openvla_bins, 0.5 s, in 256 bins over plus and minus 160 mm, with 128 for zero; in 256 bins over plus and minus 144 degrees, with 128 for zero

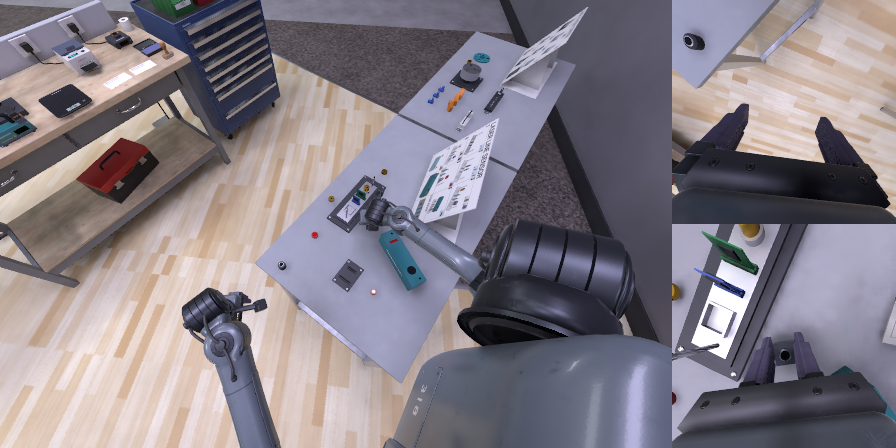R 133 -11 992, 2 11 99, 100 4 -2, 29. L -256 266 708, 3 44 90, 5 90 -44, 94. Base. Camera 896, 0 -47 -88

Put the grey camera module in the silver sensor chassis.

116 91 81 128 133 138 0 128 128 128 128 128 128 255 128 128 128
